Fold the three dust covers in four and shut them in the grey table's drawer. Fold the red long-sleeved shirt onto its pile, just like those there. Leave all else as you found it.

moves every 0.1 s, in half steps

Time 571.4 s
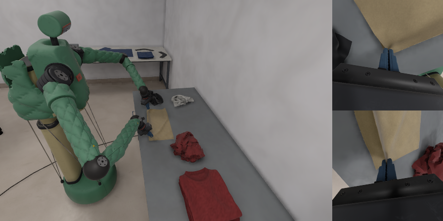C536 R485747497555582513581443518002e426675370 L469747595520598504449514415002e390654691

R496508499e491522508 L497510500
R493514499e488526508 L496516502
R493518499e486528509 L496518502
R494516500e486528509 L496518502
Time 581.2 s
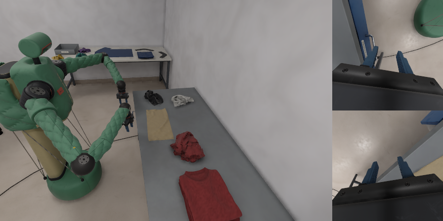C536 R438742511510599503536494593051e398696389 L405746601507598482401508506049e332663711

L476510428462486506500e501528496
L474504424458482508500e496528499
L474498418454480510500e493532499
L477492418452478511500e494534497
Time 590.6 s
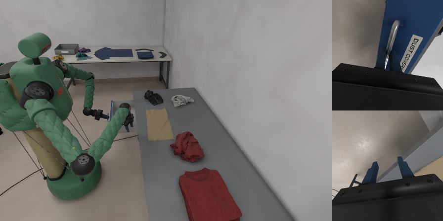C536 R438743511510599503536494593051e399696389 L362788601586548519546412511012e284720705

hold
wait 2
L492498503
L486498501
L476498497
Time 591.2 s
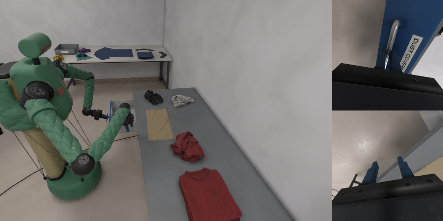C536 R438743511510599503536494593051e399696389 L360788601586548519547412511012e283720705

L470498497
L467498495
L467498495
L467498495
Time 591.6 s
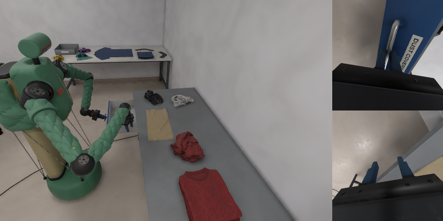C536 R438743511510599503536494593051e399696389 L355788600586548519547412511012e280721704

L467498495
L467498495e497502500
L467498495
L473498494
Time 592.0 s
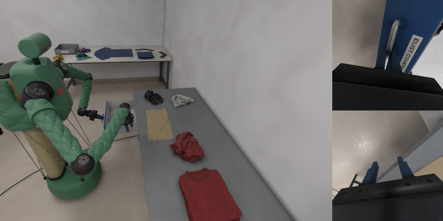C536 R438743511510599503536494593051e399697389 L349788598586548519546412511012e279722704

L481498497
L487498499
hold
hold
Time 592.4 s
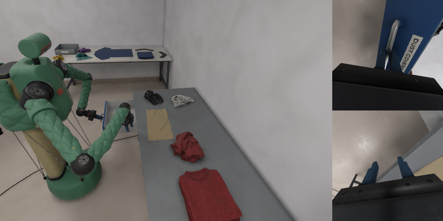C536 R438743511510599503536494593051e399697389 L347788598586548519547412511012e278722704

hold
L497498500501500501532
hold
hold
L497498500
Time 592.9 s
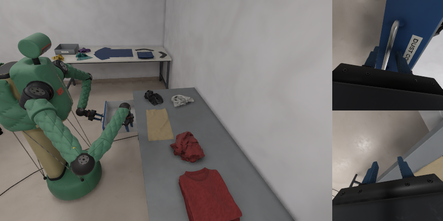C536 R438743511510599503536494593051e399697389 L346788598585548520547412511044e277722704

hold
hold
L484490494
L457474488
L450470487
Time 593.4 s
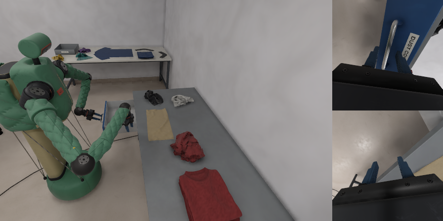C536 R438743511510599503536494593051e399697389 L341785597585549520547413511044e276722704

L468482493
hold
hold
hold
